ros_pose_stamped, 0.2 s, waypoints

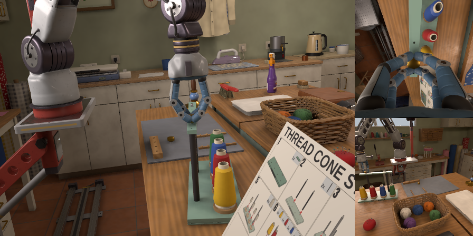R 614 -386 248, 0 0 -100, 99 -13 0, 0, tips 19 -7 145, 18 8 144, -18 6 145, -18 -6 144. Base. Camera 500 -1141 458, 10 96 -27, 99 -13 -8
pose: {position: {x: 0.6143, y: -0.3856, z: 0.2479}, orientation: {x: 0.751, y: 0.660, z: 0.000, w: 0.000}}
gripper: {position: 0.0000}
thumb: {thumb_x: 0.0191, thumb_y: -0.0073, thumb_z: 0.1452}
index: {index_x: 0.0184, index_y: 0.0078, index_z: 0.1443}
middle: {middle_x: -0.0184, middle_y: 0.0064, middle_z: 0.1446}
ring: {ring_x: -0.0184, ring_y: -0.0064, ring_z: 0.1443}
base: {forward: 0.0000, left: 0.0000, turn_left: 0.000}

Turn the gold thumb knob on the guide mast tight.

pose: {position: {x: 0.6146, y: -0.3858, z: 0.2479}, orientation: {x: 0.902, y: 0.432, z: -0.001, w: 0.001}}
thumb: {thumb_x: 0.0181, thumb_y: -0.0038, thumb_z: 0.1442}
index: {index_x: 0.0184, index_y: 0.0043, index_z: 0.1434}
middle: {middle_x: -0.0184, middle_y: 0.0014, middle_z: 0.1432}
ring: {ring_x: -0.0184, ring_y: -0.0025, ring_z: 0.1433}
base: {forward: 0.0000, left: 0.0001, turn_left: 0.000}
